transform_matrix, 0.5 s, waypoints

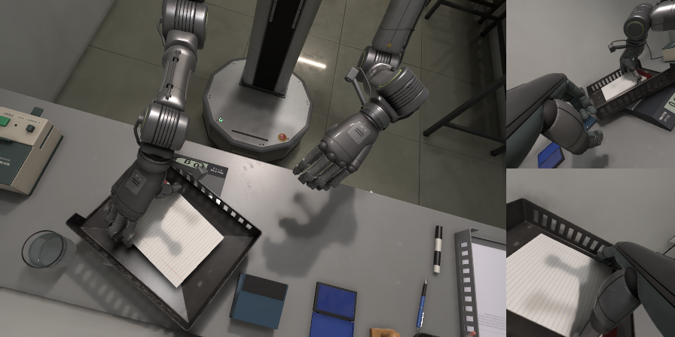R 821 -171 99, 7 13 -99, 88 -47 0, 114, tips 19 -26 140, 25 135 142, 5 135 143, -15 134 140, -34 127 120. L 647 131 209, 29 -32 -90, -82 41 -40, 31, tips 18 -31 148, 25 -80 149, 5 -80 149, -15 -81 145, -33 -83 130. Camera 942 -14 814, -39 5 -92, -23 96 15
right matrix: 0.467 0.882 0.066 0.821 0.872 -0.471 0.133 -0.171 0.148 -0.005 -0.989 0.099; gripper: 0.114; thumb: 0.019 -0.026 0.140; index: 0.025 0.135 0.142; middle: 0.005 0.135 0.143; ring: -0.015 0.134 0.140; little: -0.034 0.127 0.120
left matrix: -0.496 -0.819 0.288 0.647 -0.857 0.407 -0.317 0.131 0.142 -0.404 -0.904 0.209; gripper: 0.031; thumb: 0.018 -0.031 0.148; index: 0.025 -0.080 0.149; middle: 0.005 -0.080 0.149; ring: -0.015 -0.081 0.145; little: -0.033 -0.083 0.130

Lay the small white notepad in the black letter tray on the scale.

right matrix: 0.466 0.882 0.073 0.820 0.872 -0.471 0.134 -0.171 0.153 0.001 -0.988 0.079; thumb: 0.014 -0.017 0.142; index: 0.025 0.120 0.147; middle: 0.005 0.128 0.145; ring: -0.014 0.124 0.143; little: -0.035 0.127 0.120
left matrix: -0.496 -0.819 0.288 0.648 -0.857 0.407 -0.317 0.131 0.142 -0.404 -0.904 0.208; thumb: 0.018 -0.032 0.147; little: -0.033 -0.084 0.130
